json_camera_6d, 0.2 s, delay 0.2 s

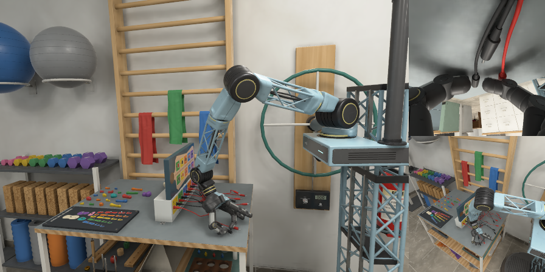R 109 418 1135, 44 87 -22, 76 -22 62, 15, tips 0 -21 158, 30 125 157, 0 18 160, -30 123 159. Camera 1394, -4 -99 -15
{"arm": {"position": [0.109, 0.418, 1.135], "rotation": [-0.486, 0.441, 0.755, 0.755, -0.223, 0.617], "gripper": 0.015, "thumb": [0.000, -0.021, 0.158], "index": [0.030, 0.125, 0.157], "middle": [0.000, 0.018, 0.160], "ring": [-0.030, 0.123, 0.159]}}

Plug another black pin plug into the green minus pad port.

{"arm": {"position": [0.109, 0.423, 1.136], "rotation": [-0.487, 0.439, 0.755, 0.755, -0.222, 0.617], "gripper": 0.015, "thumb": [0.000, -0.020, 0.158], "index": [0.030, 0.124, 0.157], "middle": [0.000, 0.019, 0.160], "ring": [-0.030, 0.125, 0.157]}}
